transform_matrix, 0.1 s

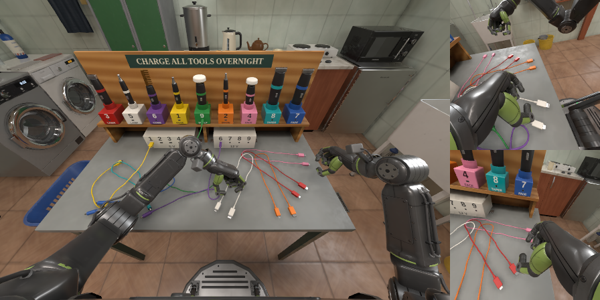R 448 -338 114, 17 43 -89, 96 -28 5, 17, tips 17 25 107, 17 69 107, 6 44 74, -10 40 66, -21 39 60. L 359 -21 66, -44 -12 -89, -21 98 -4, 17, tips 18 -25 106, 17 -69 108, 6 -44 74, -10 -40 66, -21 -39 60. Base. Head 0 46. Camera 102 -1 556, 70 0 -72, 0 -100 0
right matrix: 0.225 0.959 0.170 0.448 0.861 -0.278 0.425 -0.338 0.455 0.051 -0.889 0.114; gripper: 0.017; thumb: 0.017 0.025 0.107; index: 0.017 0.069 0.107; middle: 0.006 0.044 0.074; ring: -0.010 0.040 0.066; little: -0.021 0.039 0.060
left matrix: -0.873 -0.205 -0.443 0.359 -0.166 0.978 -0.125 -0.021 0.459 -0.035 -0.888 0.066; gripper: 0.017; thumb: 0.018 -0.025 0.106; index: 0.017 -0.069 0.108; middle: 0.006 -0.044 0.074; ring: -0.010 -0.040 0.066; little: -0.021 -0.039 0.060
base: 0.000 0.000 0.000
head: 0.000 0.801

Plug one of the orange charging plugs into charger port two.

right matrix: 0.225 0.959 0.170 0.448 0.861 -0.277 0.426 -0.339 0.456 0.051 -0.889 0.114; little: -0.022 0.040 0.059
left thumb: 0.017 -0.024 0.106; little: -0.022 -0.040 0.059
base: 0.000 -0.055 0.001
head: -0.002 0.800
